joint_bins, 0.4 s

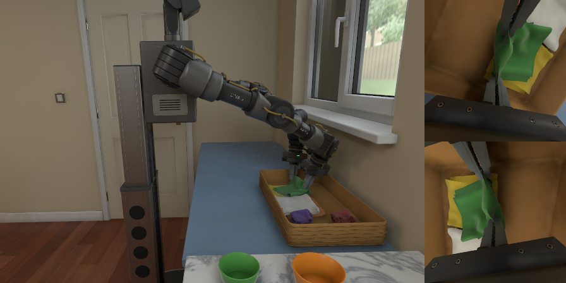R joints 61 -12 1 4 -32 -74 -60, 599 -30 849, -24 22 -94, 95 22 -20, 3. L joints 75 2 -114 47 -58 19 64, 575 73 850, -14 -22 -96, -96 -22 19, 4. Torso joints 862. Base. Camera 143 -1068 1299, 5 97 -22, 100 -5 -2

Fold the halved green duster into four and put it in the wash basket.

129 136 92 132 57 159 213 0 130 130 126 138 131 122 122 0 127 128 128 128
